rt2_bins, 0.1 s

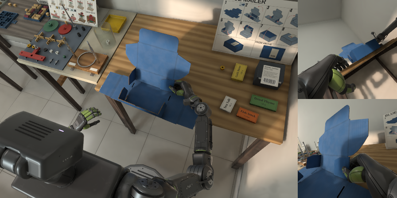R 583 -100 919, 4 86 -51, 93 15 32, 0, tips 30 55 117, 20 63 125, 4 51 123, -12 52 120, -27 57 109. L 326 249 842, 74 -50 -45, -37 25 -90, 58, tips 15 -10 124, 21 -83 126, 4 -84 125, -12 -83 122, -28 -86 109. Base. Camera 50 -325 1866, 40 29 -87, 37 -92 -14

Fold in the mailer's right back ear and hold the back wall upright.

0 128 128 127 128 128 128 255 131 122 132 127 134 131 128 129 129 128 128 128 128 128 128 133 125 136 133 132 124 81 128 133 128 128 122 127 128 123 128 128 122 128 129 126 128 128 128 128
